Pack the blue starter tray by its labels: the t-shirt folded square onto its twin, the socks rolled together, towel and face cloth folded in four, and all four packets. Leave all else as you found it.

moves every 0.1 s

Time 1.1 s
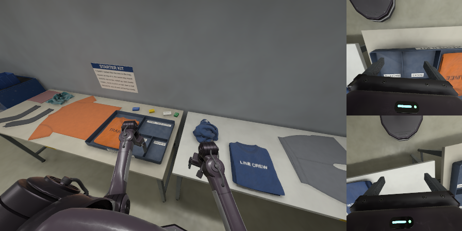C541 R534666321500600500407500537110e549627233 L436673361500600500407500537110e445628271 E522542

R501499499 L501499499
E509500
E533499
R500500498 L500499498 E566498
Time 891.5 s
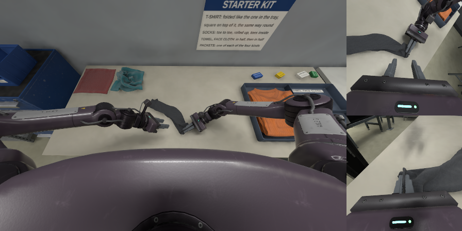C563 R513675313421551465458497591005e597577294 L486644312567572521559467426041e375563273 E500563

R500485499490502503500
R500483499487502504500
R499485500486503502500
R499488500485504500500
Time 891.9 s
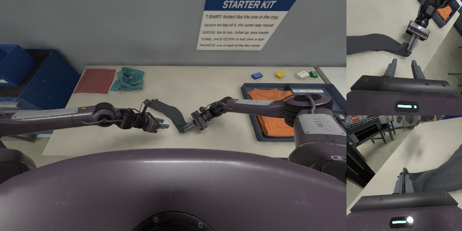C563 R512669313418541460462514592005e597577294 L486644312567572521559467426041e375563273 E500563

R499491499484504498500
R499493499483503496500
R498493499483503496500
R498493500484504496500
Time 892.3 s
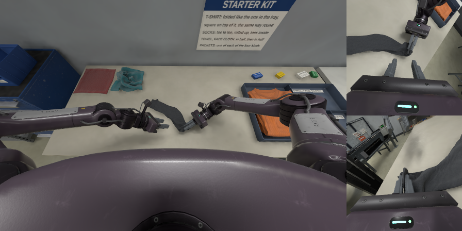C563 R512666313418535455469538587005e595579295 L486644312567572521559467426041e375563273 E500563

R499494499484504496500
R499495500484503496500
R499495500483503496500
R499496500483504496500
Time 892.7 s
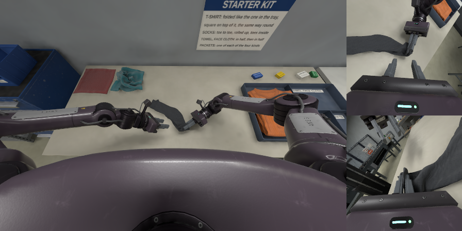C563 R511664314417528452476561576005e591580296 L486644312567572521559467426041e375563273 E500563

R499496499484504495500
R499496499484503495500
R499496499484502494500
R499496499484502493500
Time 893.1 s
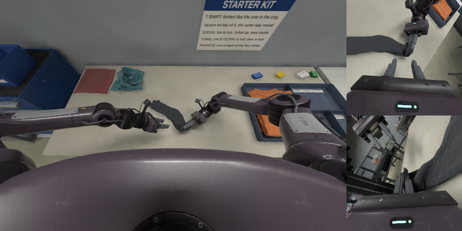C563 R511662314417523449486579559005e588582297 L486644312567572521559467426041e375563273 E500563

R499496500485502492500
R499496500485502493500
R499496500485502493500
R500497499485502493500
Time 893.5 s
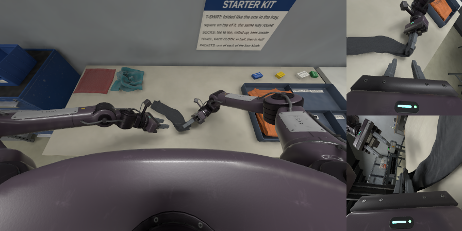C563 R511661314418520446497592540005e585583299 L486644312567572521559467426041e375563273 E500563

R500497499484502492500
R499496499484502492500
R500497500485502493500
R500497499485502493500
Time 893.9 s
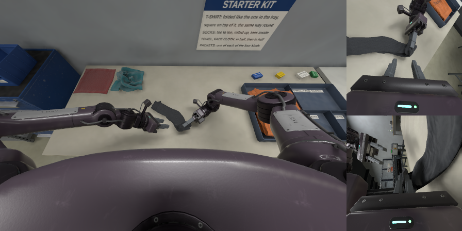C563 R511660314418517445509598517005e581583300 L486644312567572521559467426041e375563273 E500563

R499497499485502492500
R499496500485502492500e484502506
R499496500485502492500
R499497499485501491500
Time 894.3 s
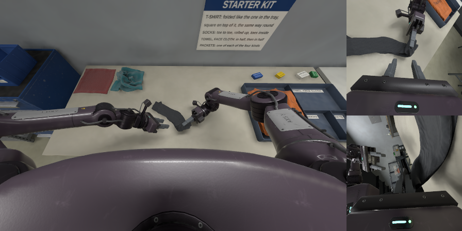C563 R510659315419514443522597494005e576584302 L486644312567572521559467426041e375563273 E500563

R500497499485501491500
R500497499486501490500
R500497500486502490500
R499496500486502491500
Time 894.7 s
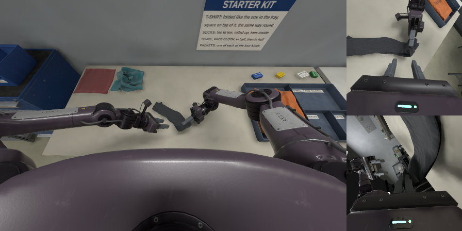C563 R510658315420514442535589472005e572584303 L486644312567572521559467426041e375563273 E500563

R500497500486502491500
R499497500485501491500
R500497500485501491500
R500496500486502491500
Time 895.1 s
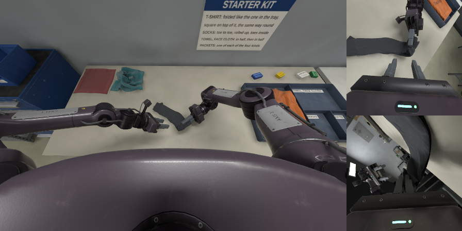C563 R510657316420512441546575453005e568584305 L486644312567572521559467426041e375563273 E500563

R500497499489502492500e499499501
R500498498492501495500
R501499498496500497500
hold
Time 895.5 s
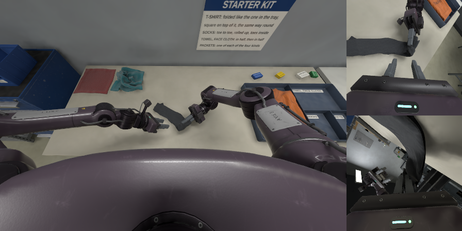C563 R510656316420512441551567445005e568584305 L486644312567572521559467426041e375563273 E500563

R500499499
hold
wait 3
R501498497
hold
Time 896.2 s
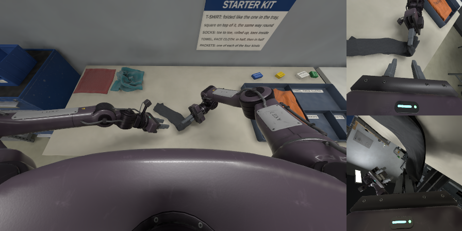C563 R510656316420512441551567445005e568583305 L486644312567572521559467426041e375563273 E500563

hold
hold
hold
R500499498497501498500
R500499499493501496500e501500500
